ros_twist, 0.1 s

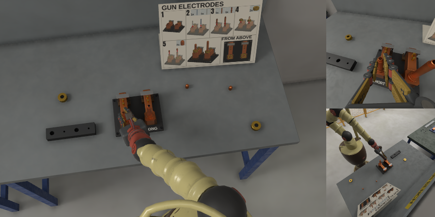R 573 83 125, 77 0 -64, 0 -100 1, 15. Camera 38 174 1428, 35 -17 -92, -44 -90 0

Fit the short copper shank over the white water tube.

twist: {linear: {x: -0.005, y: -0.005, z: 0.000}, angular: {x: -0.02, y: 0.02, z: -0.01}}
gripper: {position: 0.034}
